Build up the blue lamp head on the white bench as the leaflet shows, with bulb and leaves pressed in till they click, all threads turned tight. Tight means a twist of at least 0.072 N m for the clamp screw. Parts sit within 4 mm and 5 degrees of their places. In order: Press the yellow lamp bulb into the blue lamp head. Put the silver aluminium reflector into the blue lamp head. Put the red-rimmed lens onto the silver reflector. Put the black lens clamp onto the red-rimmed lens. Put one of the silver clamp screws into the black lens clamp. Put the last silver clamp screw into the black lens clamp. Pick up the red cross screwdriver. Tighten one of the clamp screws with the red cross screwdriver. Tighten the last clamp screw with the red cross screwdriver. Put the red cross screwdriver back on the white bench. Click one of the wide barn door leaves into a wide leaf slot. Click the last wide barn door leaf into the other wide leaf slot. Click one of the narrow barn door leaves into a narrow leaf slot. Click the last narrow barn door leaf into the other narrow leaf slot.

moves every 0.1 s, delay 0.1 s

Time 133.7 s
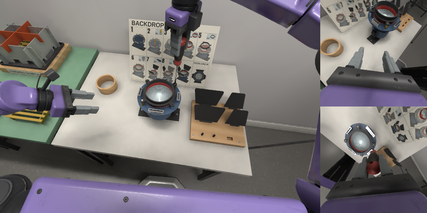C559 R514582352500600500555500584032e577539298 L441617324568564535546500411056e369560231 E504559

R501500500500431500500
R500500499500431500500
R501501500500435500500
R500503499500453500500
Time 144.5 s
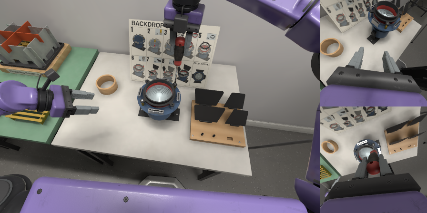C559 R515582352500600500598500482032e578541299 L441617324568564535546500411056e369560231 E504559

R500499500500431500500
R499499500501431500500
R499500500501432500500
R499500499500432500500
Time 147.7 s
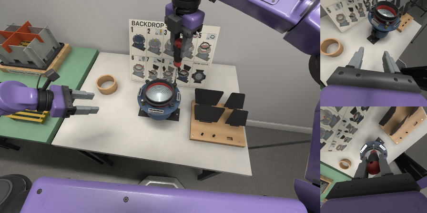C559 R515584353500600500561500421032e579543300 L441617324568564535546500411056e369560232 E504559

R501503500499571501500
R501503500500571501500
R500503500500570500500
R500503500500570500500
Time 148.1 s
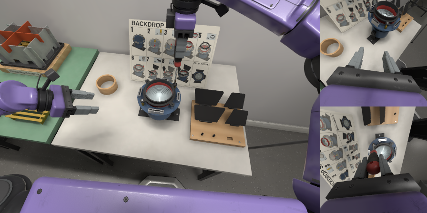C559 R515584352500600501487500401032e579546301 L441617324568564535546500411056e369560232 E504559

R500503500499570500500
R500502500500567500500
R500499500500548500500
R501496500500524500500
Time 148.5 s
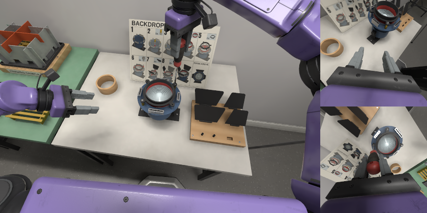C559 R515584352500600500422501437032e579548302 L441617324568564535546500411056e369560232 E504559

R501495501500489500500
R501495500500460500500
R500497500500441500500
R500499500500434500500
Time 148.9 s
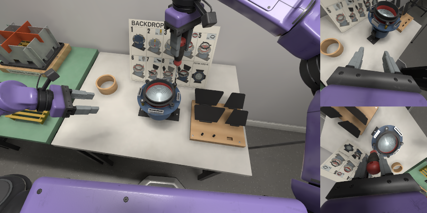C559 R515583352500600500431500428032e579548302 L441617324568564535546500411056e369560231 E504559

R501499501500432500500
R501500501500432500500
R500499500500431500500
R500500500500431500500
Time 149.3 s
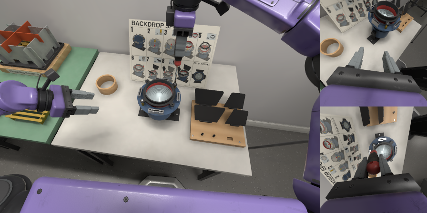C559 R515582352500600500501500400032e579545301 L441617324568564535546500411056e369560231 E504559

R500500500500431500500
R500499501500431500500
R500499500500431500500
R499499500500431500500
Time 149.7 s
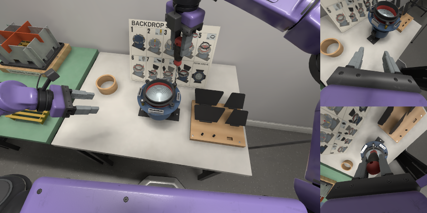C559 R515583353500600500571500430032e578543300 L441617324568564535546500411056e369560231 E504559

R499500500500432500500
R499500500500432500500
R500500500500431500500
R500499500500431501500
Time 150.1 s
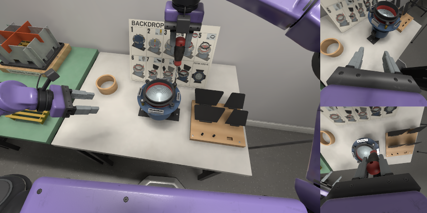C559 R515583353500600500600500500032e578541299 L441617324568564535546500411056e369560231 E504559

R500499499500431501500
R500500499500431500500
R500500499500431500500
R500500500500431500500
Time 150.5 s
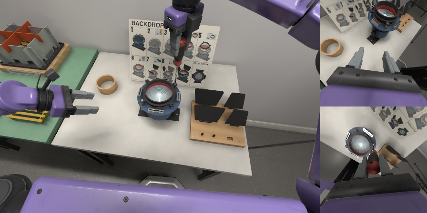C559 R514583352500600500570500571032e578539298 L441617324568564535546500411056e369560231 E504559

R500500500500431500500
R500500499500431500500
R500500499500431500500
R500500499500435500500
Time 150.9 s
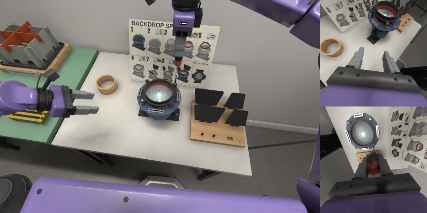C559 R514583352500600500499500600032e577538298 L441617324568564535546500411056e369560231 E504559

R500503499500453500500
R500506500500474500500
hold
hold
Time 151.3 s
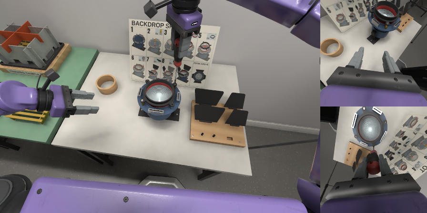C559 R514584352500600500451500587032e577537297 L441617324568564535546500411056e369560232 E504559

hold
hold
R500503500500522500500
R500503500500544500500
R500503500500562500500
